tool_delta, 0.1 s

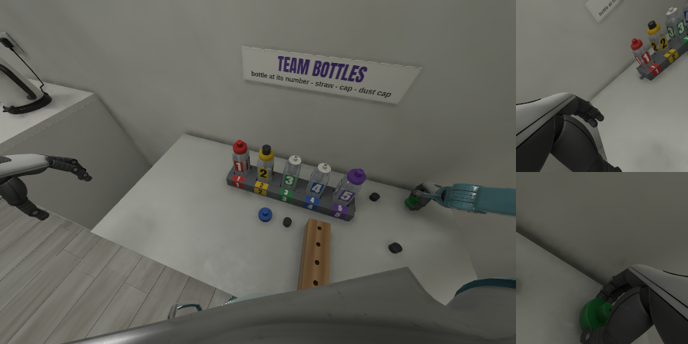R 600 591 321, 0 100 0, 56 0 83, 44, tips 15 16 124, 21 74 125, 4 76 125. L -428 327 197, 0 100 0, -26 0 -96, 85, tips 15 3 124, 21 -97 125, 4 -97 125. Base. Camera 620, 0 79 62, 100 0 0

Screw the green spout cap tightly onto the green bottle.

R502499461500500497485t502527494i499482496m500489498 L500500500500500500499t500500500i500500500m500499500 B500500500
